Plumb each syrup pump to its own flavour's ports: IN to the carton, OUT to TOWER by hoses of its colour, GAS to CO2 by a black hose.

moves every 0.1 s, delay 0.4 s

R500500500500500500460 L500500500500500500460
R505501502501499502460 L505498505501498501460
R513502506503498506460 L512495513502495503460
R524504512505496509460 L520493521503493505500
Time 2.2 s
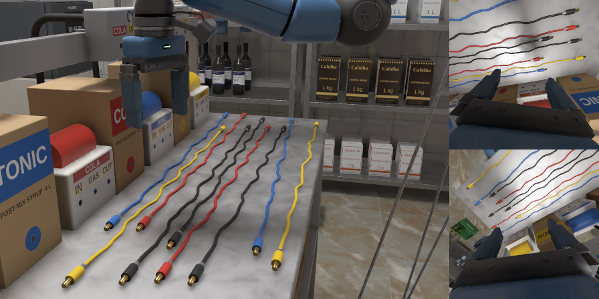C519 R506526546500600500441500419094e581490533 L473552433500600500441500419094e551510435

R535505517506494510460 L525491527504491507500
R542506519506493509466 L528490530505490508460
R544506520506493508500 L528490530505489508460
R543507520506493507500 L527490529505489508471
R542507519506493508500 L526491529504489508500
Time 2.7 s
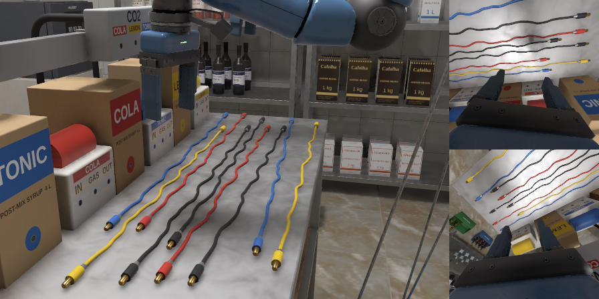C519 R515528551488599506446499416041e595501533 L481549442493600504450499414064e562513437

R541507518505493510500 L526491529504489508500
R542507518505492511500 L527490529503490509500
R542506519505492511500 L528490529503490509500
R542506519505493511500 L528490529503489509500
R542506518505493511500 L527490528502489509500
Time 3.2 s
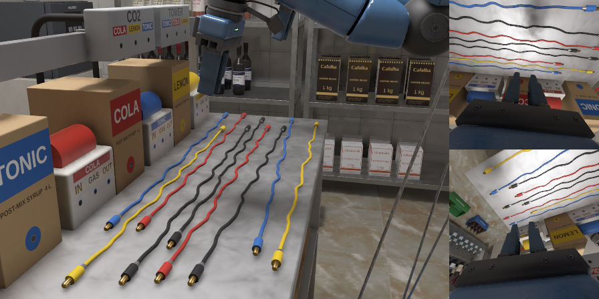C519 R539531562470594513459500409022e624512530 L496544459475597508469500405021e583514435

R541506517504493511500 L526490527502489509500
R534505514503494510500 L521492523502491507500
R523503510502496507500 L515495517501494504500
R512502506502498503500 L508497510501497502500
R504501503 L502499504501499501500
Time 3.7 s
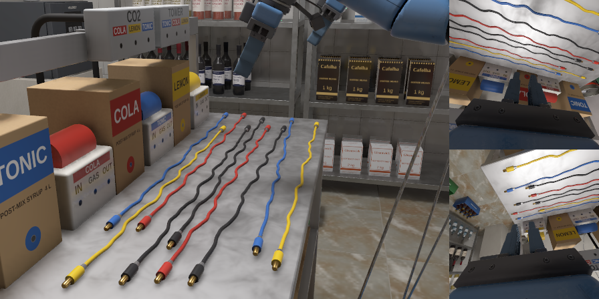C519 R563535572447584515473500404022e651514516 L511538475456590504490499401021e593512423

R500501501500500500500
R500500500
hold
hold
R500500500
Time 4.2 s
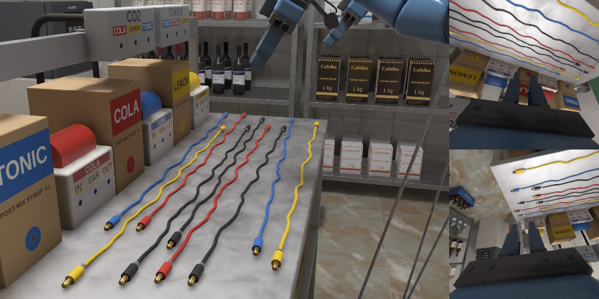C519 R569536575441580514476500403022e654513509 L515536479452588502496500400021e591512420

hold
hold
R500503500 L500502500
R500509500e500509500 L501509500e499509500
R500517500e500518500 L501517500e499518500
R500523500e501521499 L500523500e500521500
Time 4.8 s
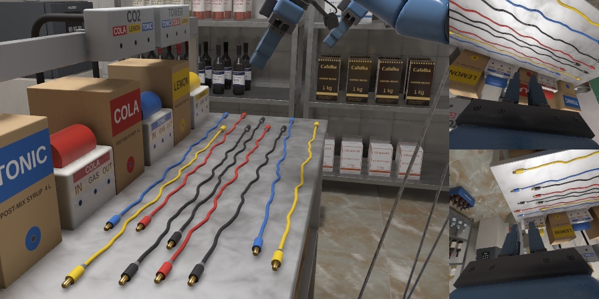C519 R570536575441580514476500403022e654513509 L515536479452588502496500400021e591512420

R500524500e501520498 L499524500e500520499
R500522500e501520499 L500522500e500520500
R500520500e500520500 L501520500e500520500
R500515500e499520501 L500515500e499520501
R500507500e499515501 L500508499e498515502
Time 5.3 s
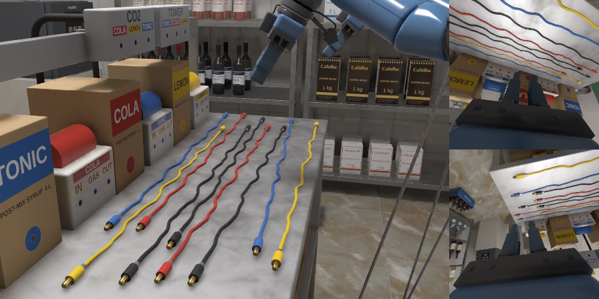C519 R570546575441580514476500403022e654521509 L515546479452588502496500400021e592520420

hold
L500499500
hold
hold
hold
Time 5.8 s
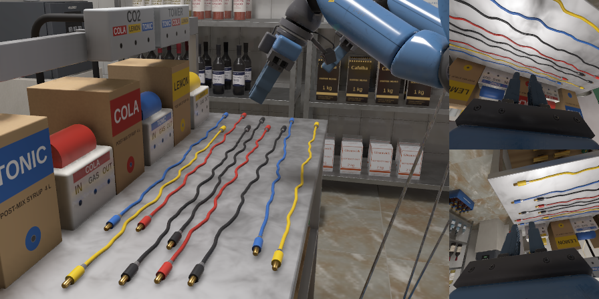C519 R570552575441580514476500403022e654529509 L515553479452588502496500400021e591529420

B500500507
B500500521
B500500537
R500500499 B500500551
B500500561
B500500565
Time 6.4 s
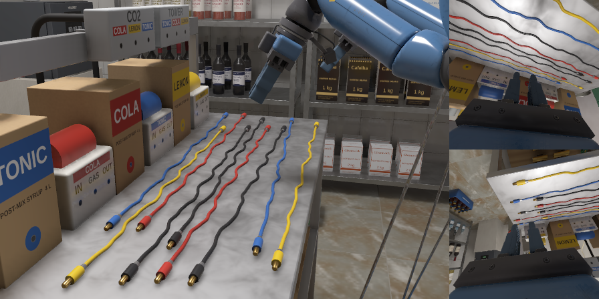C519 R567552574441580513479500402022e653529510 L515553476452588501499500400021e593529419

L500500500 B500500564
B500500560
B500500550
B500500537
B500500521
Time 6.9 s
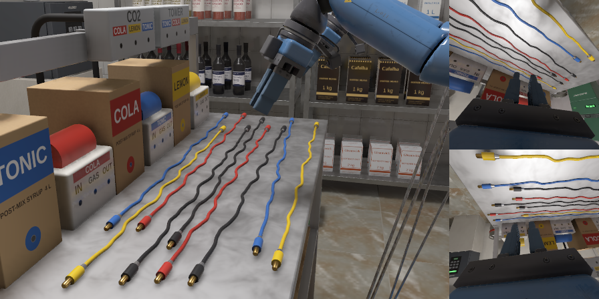C519 R544552557440580499502500400022e643529515 L516553451453588490521500402021e605529413

hold
hold
hold
hold
hold
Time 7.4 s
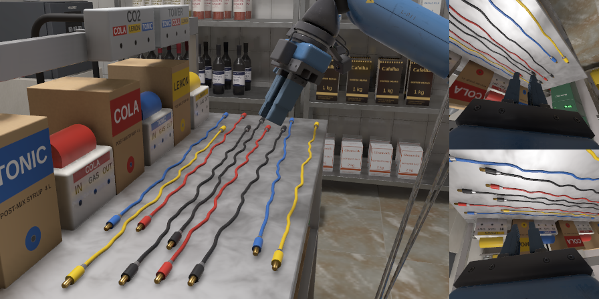C519 R534552547440580492514500401022e637529517 L519553437455588485533501406021e612529411

R498500504500505500500 L495501498500497500500
R496502510500510499500 L490502496501494500500
R493503515500514498500 L485502495501492500500
R492503518500517498500 L482503494501490499500
R492503518500518498500 L481503494501489499500
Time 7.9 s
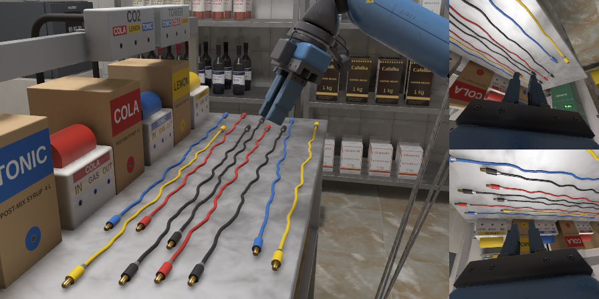C519 R534552548440580494511500401022e637529517 L518553437455588484535500406021e611529411

R493503518500519498500 L481503494501489500500
R493503518500519498500 L481503494501489500500
R493503517499519498500 L481503494500489500500
R493503518499518498500 L481503494500490500500
R494504518500518498500 L482504494501490500500
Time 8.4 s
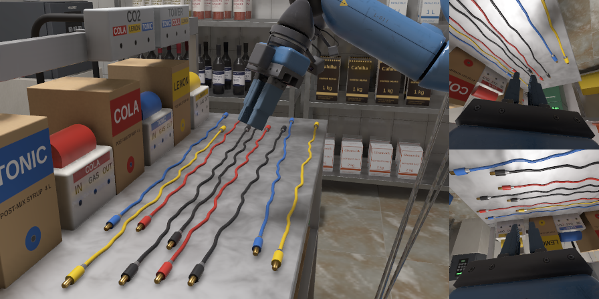C519 R530554557444582512479500402022e633530520 L508555434459588478551502414021e601531417

R494503517499519498500 L482504494501489500500
R493502517499519499500 L482503494501489500500
R494503517499518499500 L481503495501489500500
R494504517499518498500 L481503495501489500500
R494503517499518498500 L481502494501490501500
